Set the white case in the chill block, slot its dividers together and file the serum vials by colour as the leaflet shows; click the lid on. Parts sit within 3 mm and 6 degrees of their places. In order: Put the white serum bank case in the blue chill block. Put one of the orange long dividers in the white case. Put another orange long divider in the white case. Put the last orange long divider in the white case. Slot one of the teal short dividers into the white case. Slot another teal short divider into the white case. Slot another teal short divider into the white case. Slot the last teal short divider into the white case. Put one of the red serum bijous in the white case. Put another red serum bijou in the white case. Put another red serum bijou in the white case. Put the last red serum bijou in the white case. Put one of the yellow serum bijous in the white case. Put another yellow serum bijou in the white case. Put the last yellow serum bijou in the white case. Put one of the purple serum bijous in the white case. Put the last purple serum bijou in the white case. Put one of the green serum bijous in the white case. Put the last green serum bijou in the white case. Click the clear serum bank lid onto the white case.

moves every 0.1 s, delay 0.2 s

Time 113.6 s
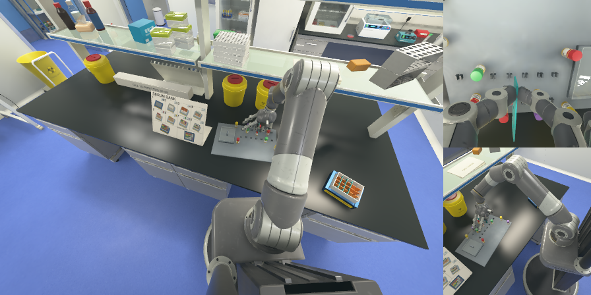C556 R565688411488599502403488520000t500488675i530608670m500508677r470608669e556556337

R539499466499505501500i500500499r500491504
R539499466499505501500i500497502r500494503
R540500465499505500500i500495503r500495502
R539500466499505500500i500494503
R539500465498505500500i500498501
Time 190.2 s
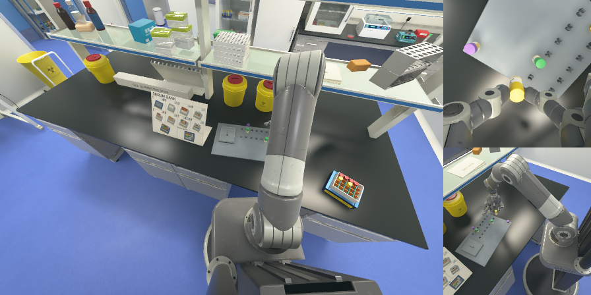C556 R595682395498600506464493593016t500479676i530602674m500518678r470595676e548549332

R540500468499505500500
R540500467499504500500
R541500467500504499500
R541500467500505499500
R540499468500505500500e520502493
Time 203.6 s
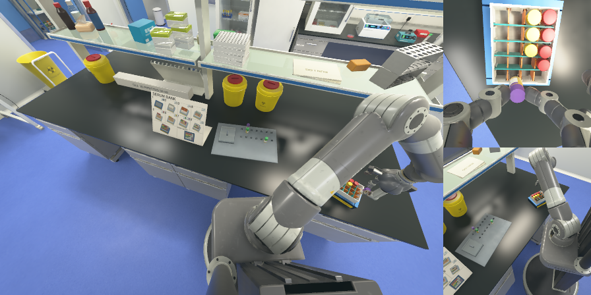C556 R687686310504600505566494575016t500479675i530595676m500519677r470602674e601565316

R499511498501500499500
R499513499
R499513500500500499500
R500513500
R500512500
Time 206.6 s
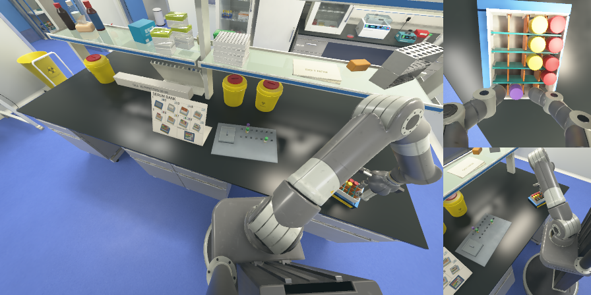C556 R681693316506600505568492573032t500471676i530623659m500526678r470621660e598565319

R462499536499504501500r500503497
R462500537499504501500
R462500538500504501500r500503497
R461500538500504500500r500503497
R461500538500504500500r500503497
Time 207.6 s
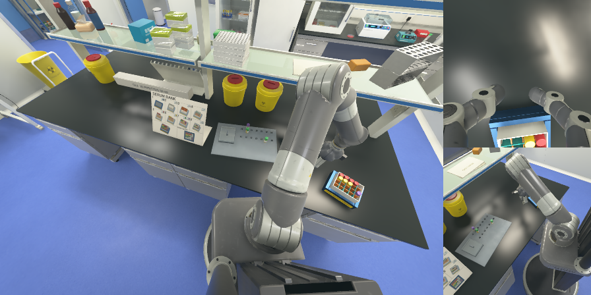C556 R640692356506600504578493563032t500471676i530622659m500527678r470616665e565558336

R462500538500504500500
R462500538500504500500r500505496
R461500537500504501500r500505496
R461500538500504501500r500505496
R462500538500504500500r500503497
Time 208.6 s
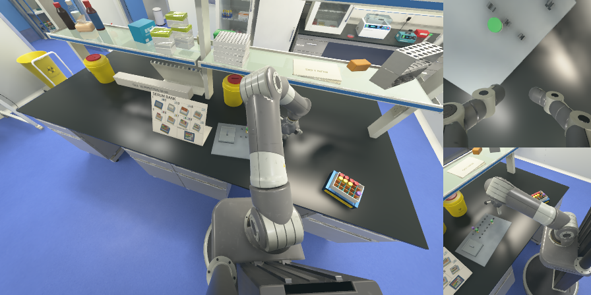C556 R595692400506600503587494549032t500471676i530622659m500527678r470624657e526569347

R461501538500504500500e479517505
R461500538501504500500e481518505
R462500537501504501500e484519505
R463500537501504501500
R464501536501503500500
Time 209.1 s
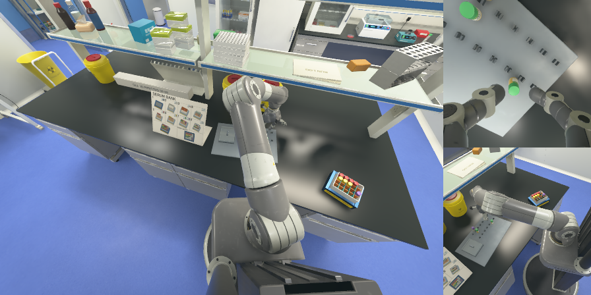C556 R576693419506600502590494542032t500471676i530622659m500527678r470625657e517577350

R464501535500503500500
R466502532500503501500
R470505529501503501500
R479508521501502500500
R488510512501501500500
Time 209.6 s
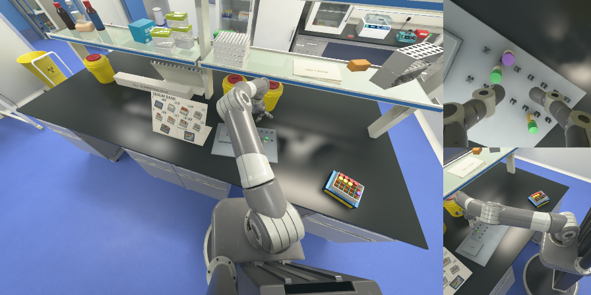C556 R556693438505600502593494536032t500471676i530622659m500527678r470625657e512589353

R496507505
hold
hold
hold
hold
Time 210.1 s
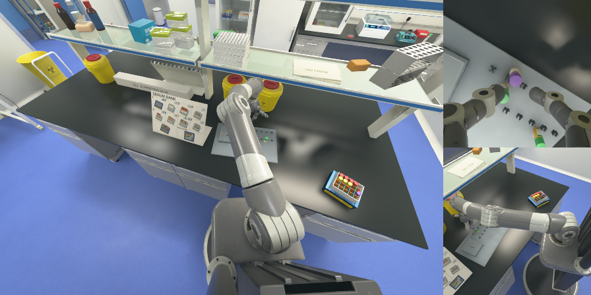C556 R551697443506600502594494534032t500471676i530622659m500527678r470625657e512595355

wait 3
R501500501
hold
R500500500
hold
R500503500
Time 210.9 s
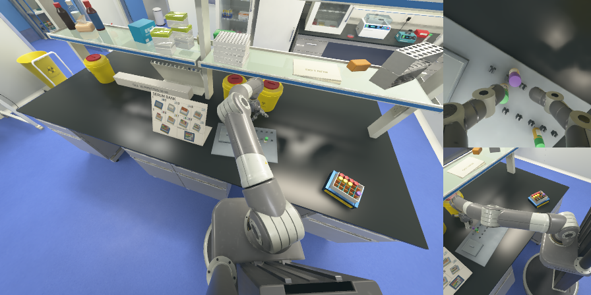C556 R551697443505600503594494534032t500471676i530622659m500527678r470625657e512595355

R500510500
R500516500
R500519500
R501519500t500508500i500502498m500492500
R501516500t500502500m500497500
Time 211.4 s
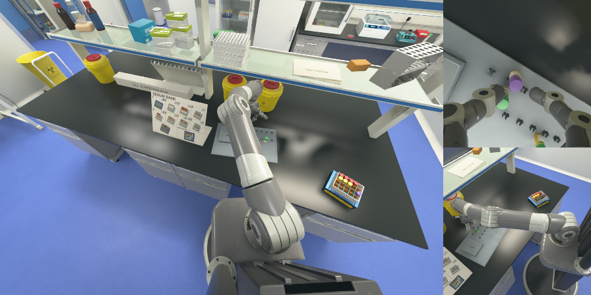C556 R551702443505600502594494534032t500471676i530622659m500527678r470625657e512597356

R500510500t500505499i500500499m500493498r500496503
R499504500t500505500i500503497m500495500r500501500
Rr500501499
hold
Rt500501499i500504496m500497498r500500501
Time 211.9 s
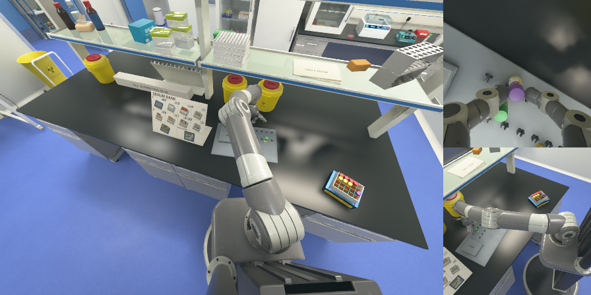C556 R552708443505600502594494534019t500477676i530620661m500520678r470624657e513601357

R500495500t500504498i500501499m500491496r500494505
R500486500t500507497i500496503m500486494r500493506
R500475500t500508497i500494505r500489509e497488497
R500465500t500509497i500494505r500493505e496483495
R504461496499501500500i500496503r500495503e498479494
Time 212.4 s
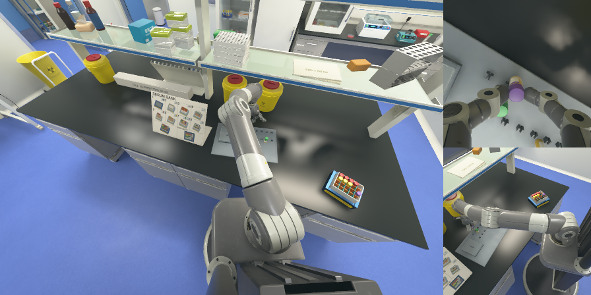C556 R551704443505600503594494534017t500478675i530616665m500518677r470616665e513599356

R511461488499503500500i500496502r500498501
R520469479500505500500i500497502r500501499
R527479472500506500500
R532488467499507500500i500495503r500504497
R535494465499508500500i500496502r500504497
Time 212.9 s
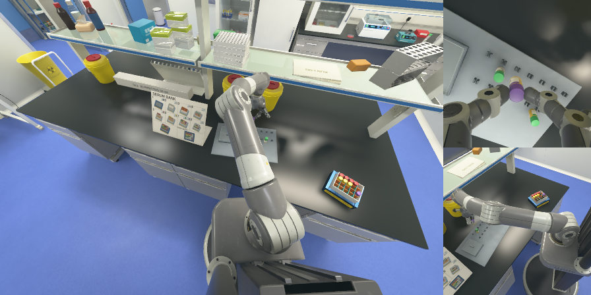C556 R559684435505600503596494528016t500478675i530609670m500518677r470604673e511583351

R536497463499509500500
R536499462499509500500i500497502e505487495
R537500462499508500500i500495502e506489496
R537500462499508500500
R537499462499509500500
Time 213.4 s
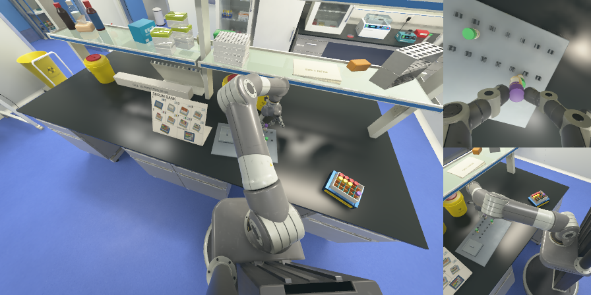C556 R577682416505600502599494514016t500478675i530604672m500518677r470602674e513575348

R536500462499509499500i500496502
R536500463500508499500i500495502
R536500463500508500500
R537500462499508500500
R536500462499508500500e517497501
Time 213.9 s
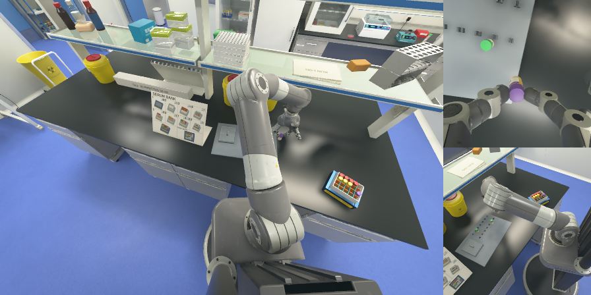C556 R600682393506600501600494496016t500478675i530595676m500518677r470602674e522567346

R535500462500509500500
R536499462500509499500
R537499462499508499500
R537500462499508500500
R536500462500509500500
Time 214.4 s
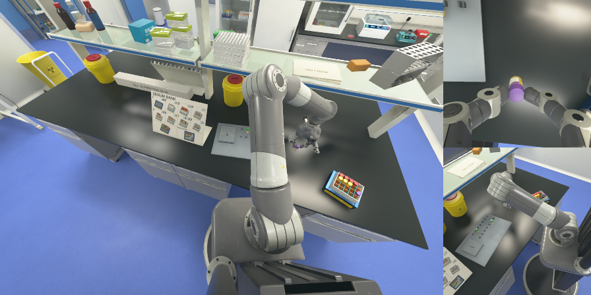C556 R618682374506600499598494481016t500478675i530594676m500518677r470602674e531565346

R536500462500509500500
R536499462500508499500e528503500
R537499463500508499500
R536500463500509500500
R536500462499509500500
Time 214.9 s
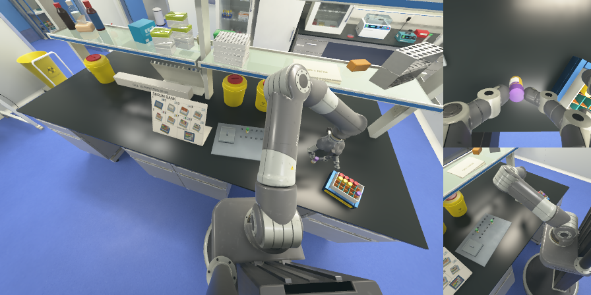C556 R638682352506600498594494466016t500478675i530594676m500518677r470602674e547565345

R536500462499508499500
R536500462500508499500
R536500463500508500500
R536500463500508500500e535510492
R535500463500508499500e533511491
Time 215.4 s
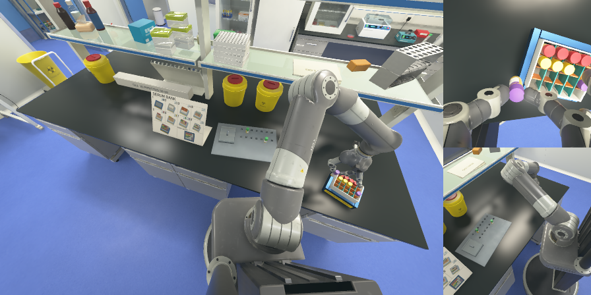C556 R660682329505600497586494449016t500478675i530594676m500518677r470602674e570568342

R533500464500508499500e533511490
R532501466500508499500
R530504469500507499500
R524506475500506500500
R516508483500504500500
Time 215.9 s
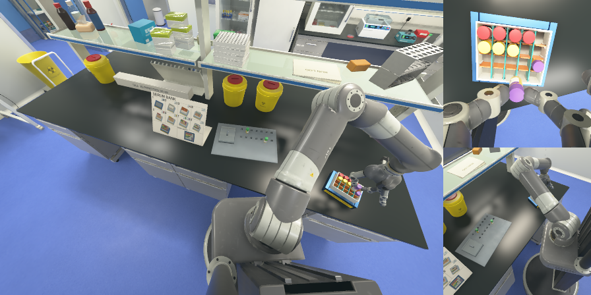C556 R677683312505600496578494438016t500478675i530594676m500518677r470602674e585573337

R509507491500502499500
hold
R500500499
hold
R500500500
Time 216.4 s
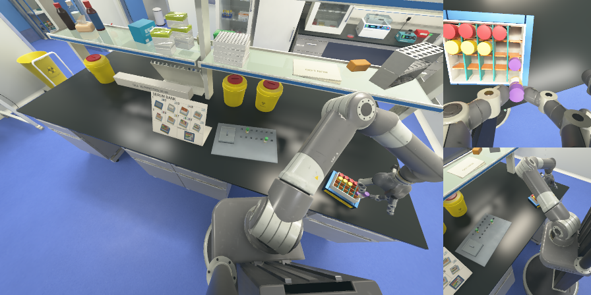C556 R684686305504600496575494434016t500478675i530594676m500518677r470602674e594578333

hold
hold
R499500500
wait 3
R499505500
R498511500
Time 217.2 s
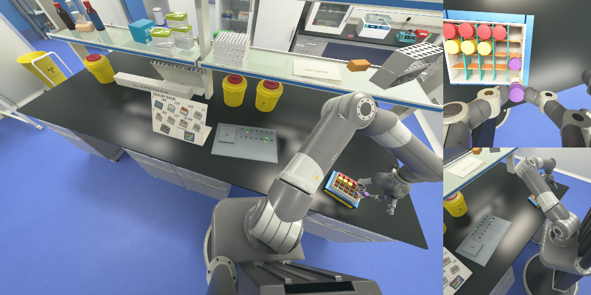C556 R683686305505600496575494434016t500478675i530594676m500518677r470602674e593577333

R499513500
R500512501
R500511500
R499511500
R499512500
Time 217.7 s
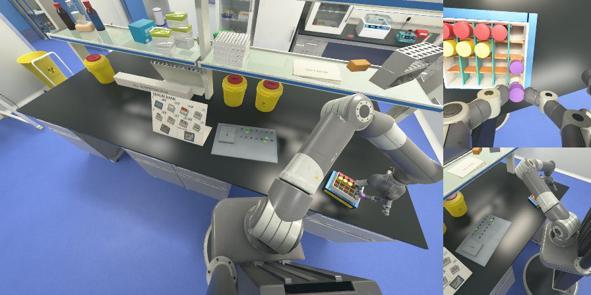C556 R683692305505600496575494434016t500478675i530594676m500518677r470602674e594580334

R500512500
R500511500
R500510500t500507498m500491497r500505497
R500506500t500502499m500497499r500502499
Rt500499500m500501500r500501500
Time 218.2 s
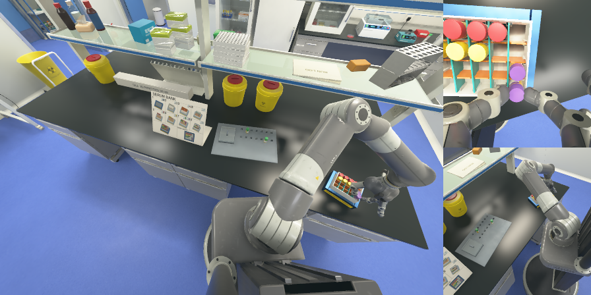C556 R683699305505600496575494434016t500478675i530594676m500518677r470602674e596583334

Rt500498500m500502500r500499500
Rt500496500m500503500
Rr500498501
Ri500507497m500502500r500503499
Ri500516491m500502500r500513492
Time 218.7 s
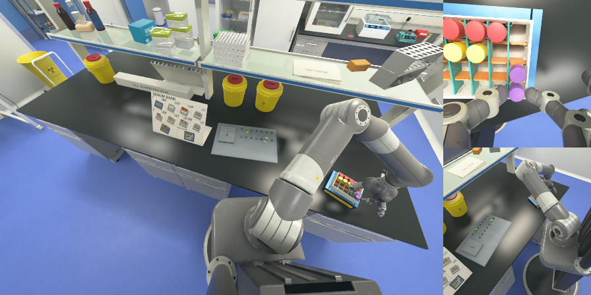C556 R683700305505600496575494434022t500475675i530594676m500521677r470601674e597584334

Rt500499500i500517491m500502500r500514491
Ri500516490m500502500r500517487
Ri500514491
Ri500512491r500509492
Ri500509493r500509492
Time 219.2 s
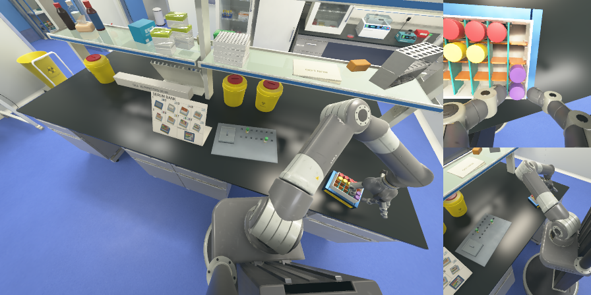C556 R683700305505600496575494434027t500473676i530616664m500524677r470617664e596584334

R500499500
R500491500r500503497e496498502
R498483503t500497500m500503500r500504496
R486484514r500504496
R475490525r500505496
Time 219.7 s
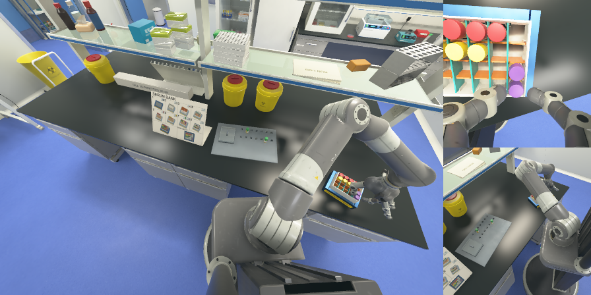C556 R683697305505600496575494434028t500473676i530624657m500524677r470621661e596584335

R468496532r500505496
R466499535r500504496
R465499536r500501499
R464499536r500502498
R463500537500499500500e462498515
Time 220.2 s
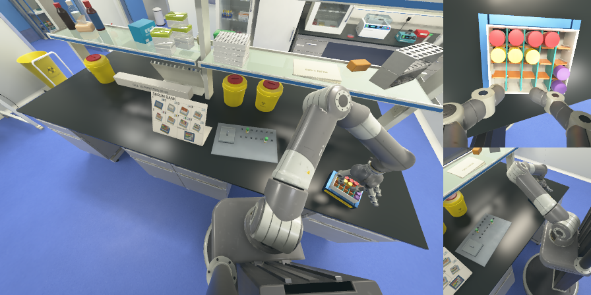C556 R668693321505600496575494434033t500471676i530624657m500527678r470623658e581578342

R464500537
R464500537
R464501537
R464500538
R464500538
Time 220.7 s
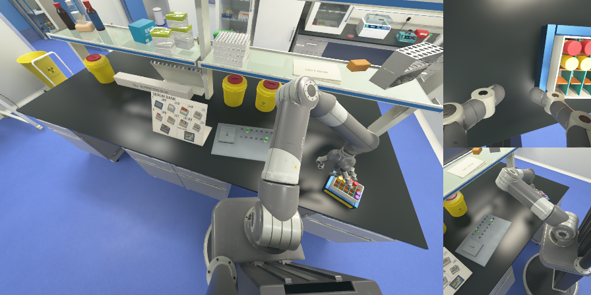C556 R648693341506600496575493434033t500471676i530624657m500527678r470623659e560576349

R463500537500499501500e465504505
R464500537
R464500537
R464500537
R464500537
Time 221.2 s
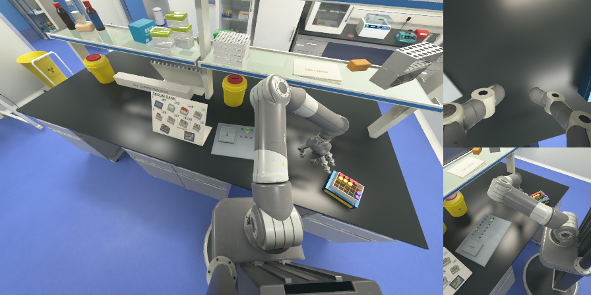C556 R628692362505600496576493435033t500471676i530624657m500527678r470623659e539577352

R464500537
R464501537
R464501537
R464500537e477511500
R464500537e478511499
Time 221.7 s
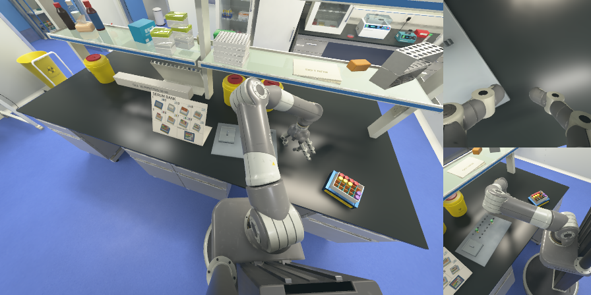C556 R605693385505600496576493435033t500471676i530624657m500527678r470623659e520580352

R465501535e482510499
R467501533501499501500e485510500
R470502532
R473505528
R480508520
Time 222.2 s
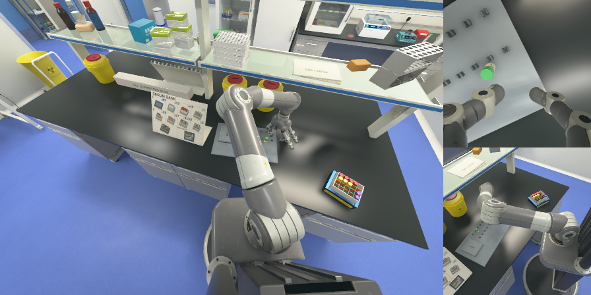C556 R586693405505600496576494435033t500471676i530624657m500527678r470623659e510587352

R489510511
R496506505
hold
hold
R500500499500500500500
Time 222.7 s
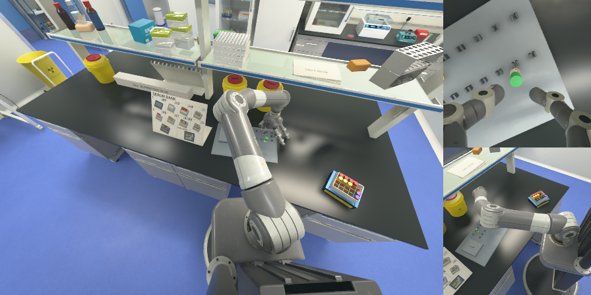C556 R580697411505600496576494436033t500471676i530624657m500527678r470623659e508591353

R500501500
R501507500
R501513499
R501518499
R500519499t500504500m500497500r500502498
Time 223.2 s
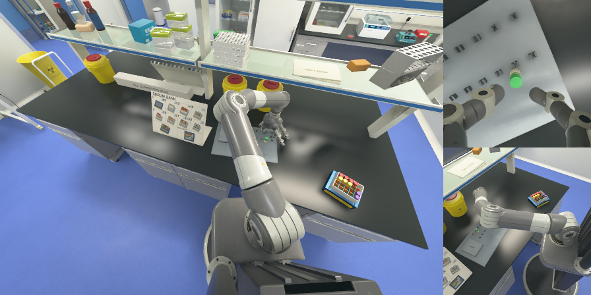C556 R581700410505600496576494435033t500471676i530624657m500527678r470623659e509592353

R500518499t500511500m500489500
R500514500t500502500m500497500r500501499
R500507500t500502500m500499500r500502498
Rt500504500m500496500
Rt500504499m500495499r500502498
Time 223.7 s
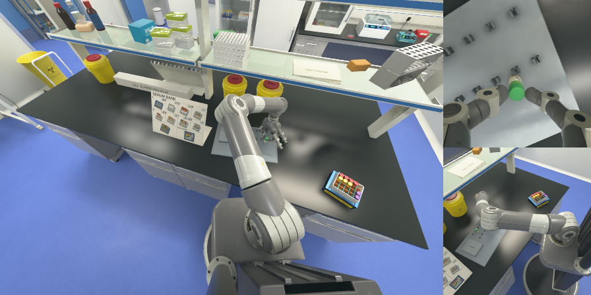C556 R581708410505600496576494436022t500476676i530624657m500521678r470622659e510597355

R500500500t500502500m500498500r500503497
R500498500t500501500m500498500
R500490500t500505499i500498502m500493498r500501499
R501480500t500508497i500494505m500487495r500497503
R503469497t500509497i500492507m500486495r500493506
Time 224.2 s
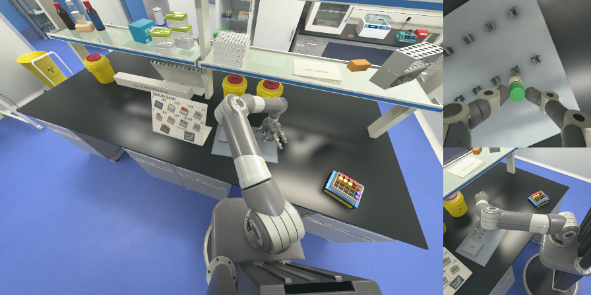C556 R581706410505600496576494436019t500478676i530624657m500520678r470621660e509596354

R506461494t500510497i500492507m500486495r500492506e499478493
R513461487i500492506r500492506e502477493
R521466480i500492506r500494505
R529475473t500509497i500493505r500494504
R535483468i500493504r500497502
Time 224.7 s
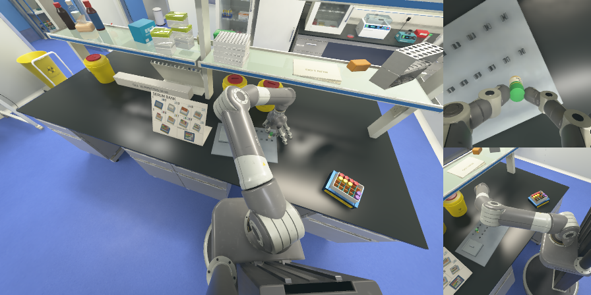C556 R585689406505600497576494436016t500479676i530614666m500519677r470612667e509586351

R536491466i500497502
R538496464i500497502
R539499464i500495503
R539500464499501500500i500497502e524495502
R538500464e524496502
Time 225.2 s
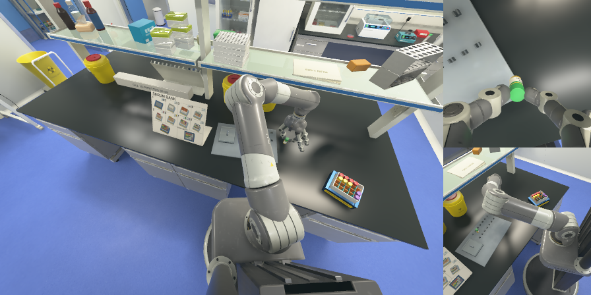C556 R605682387504600497576495436016t500479676i530607671m500519677r470605672e519575349

R538500463i500499500e527495501
R539499463i500500499e529495500
R539500463
R538500464i500497502
R538500464i500494503
